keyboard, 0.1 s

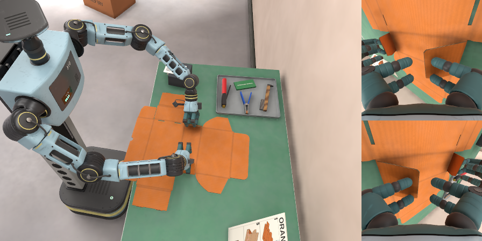R 22 1158 604, 23 77 59, 3 -61 79, 29, tips 18 -23 110, 19 23 109, -19 23 109, -19 -23 109. L 48 1158 760, 2 77 -64, 24 62 75, 29, tips 18 23 110, 19 -23 109, -19 -23 109, -19 23 109. Base. Camera 1220, 0 82 57, 100 0 0

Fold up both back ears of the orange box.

R> d1 f10 w5 k1 z2 L> a1 f10 s5 i1 z2
